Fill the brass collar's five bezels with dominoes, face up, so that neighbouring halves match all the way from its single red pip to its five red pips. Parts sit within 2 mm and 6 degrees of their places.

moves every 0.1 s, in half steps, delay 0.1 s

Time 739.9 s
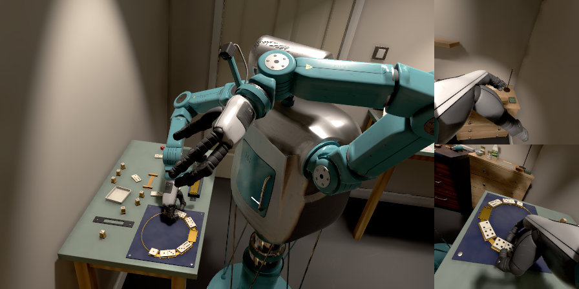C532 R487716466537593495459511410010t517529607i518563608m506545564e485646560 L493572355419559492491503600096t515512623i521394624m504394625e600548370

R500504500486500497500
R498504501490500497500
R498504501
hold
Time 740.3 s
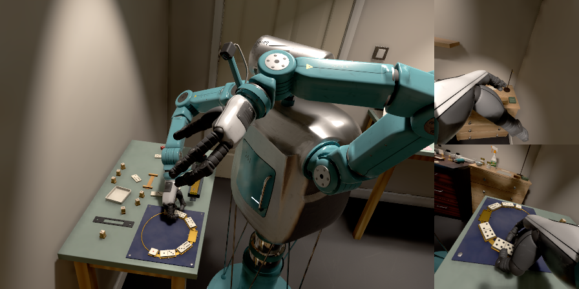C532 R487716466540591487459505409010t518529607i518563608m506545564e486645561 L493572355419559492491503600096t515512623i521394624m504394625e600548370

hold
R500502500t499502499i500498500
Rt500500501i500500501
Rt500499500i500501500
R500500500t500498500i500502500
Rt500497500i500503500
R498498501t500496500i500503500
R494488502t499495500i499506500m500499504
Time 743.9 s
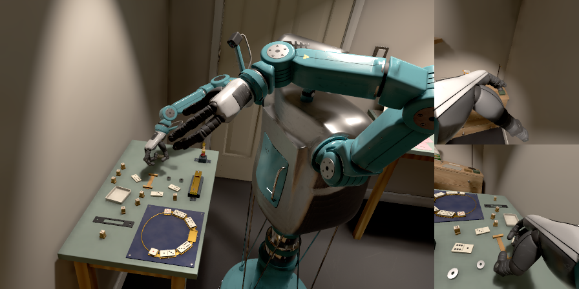C532 R458700521526592469423500436019t517523606i517571608m506544574e521634589 L491572379419559506509503600096t515512623i521394624m504394625e600548376

hold
hold
hold
R484506498
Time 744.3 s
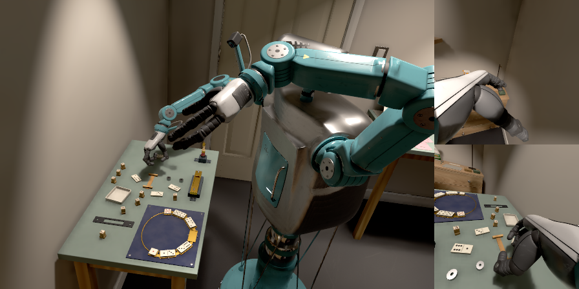C532 R458700521526592469423500436019t517523606i517571608m506544574e521634589 L492572379419559506509503600096t515512623i521394624m504394625e600548376

R467510498
R442518495
R422526495
R415528493503500501500
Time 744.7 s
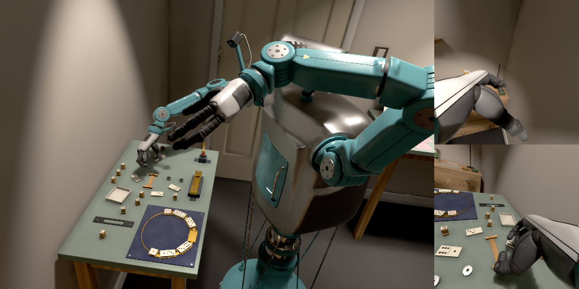C532 R447703520526591469423500436019t517523606i517571608m506544574e514639580 L492572379419559506509503600096t515512623i521394624m504394625e600548376

R420528494
R444524495
R468518496
R484510498
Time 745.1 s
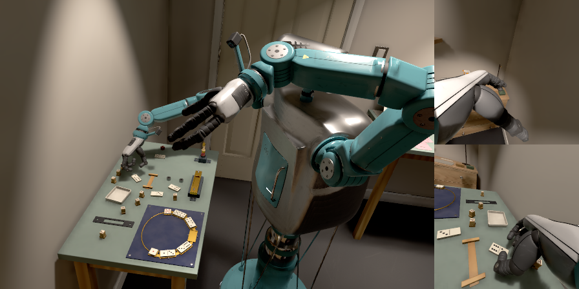C532 R435708519526592470424500436019t517523606i517571608m506544574e505644566 L492572379419559506509503600096t515512623i521394624m504394625e600548376

hold
hold
hold
hold
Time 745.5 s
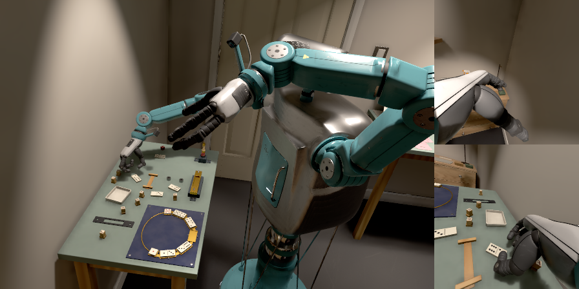C532 R434709519525592470423500436019t517523606i517571608m506544574e505644565 L492572379419559506509503600096t515512623i521394624m504394625e600548376

hold
R503512497
R506524493
R509532490
R509534490
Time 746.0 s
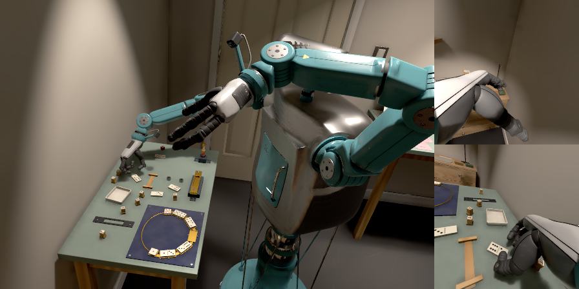C532 R435712518525592470423500436019t517523606i517571608m506544574e505646564 L492572379419559506509503600096t515512623i521394624m504394625e600548376

R507528491
R506520493
R503510497
hold
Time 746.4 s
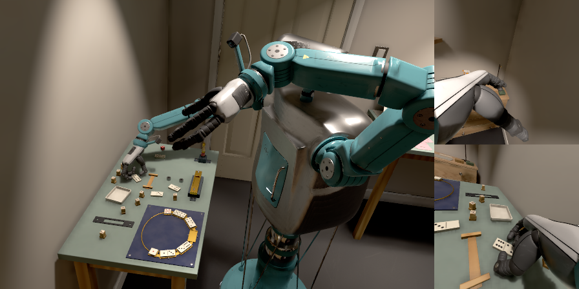C532 R436718516525592470423500436019t517523606i517571608m506544574e506648562 L492572379419559506509503600096t515512623i521394624m504394625e600548376

R500500500
hold
Rt500503500i500497500
Rt500505500i500495500
Ri500495500
Ri501495500
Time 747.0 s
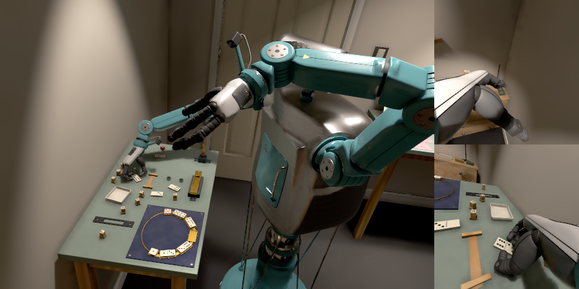C532 R436718516525592470423500436013t517527606i517567608m506544574e506648562 L492572379419559506509503600096t515512623i521394624m504394625e600548376

Ri501495500
Rt501501500i501495500
Rt500502500i500495500
Rt500500499i500499499
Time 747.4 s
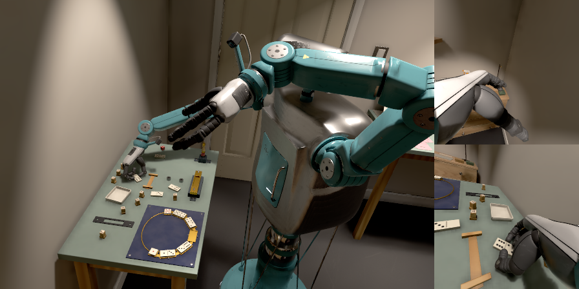C532 R436717516525592470423500436010t517527607i518562608m506544574e506648562 L492572379419559506509503600096t515512623i521394624m504394625e600548376

Rt500502499i500497498m500500498
Rt500503498m500500497
Rt501504499i501496498m500500497
Rt500503498i501495498m500500497
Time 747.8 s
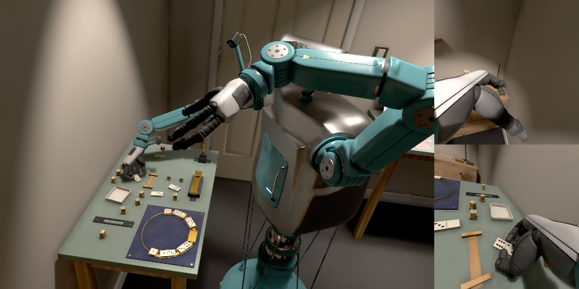C532 R436717516525592470423500436010t518528607i518563608m507544572e506648563 L492572379419559506509503600096t515512623i521394624m504394625e600548376

R500498500m500500497
R500486500m500500497
R501470497500502500500e501478523
R510452487500506500500m500500497
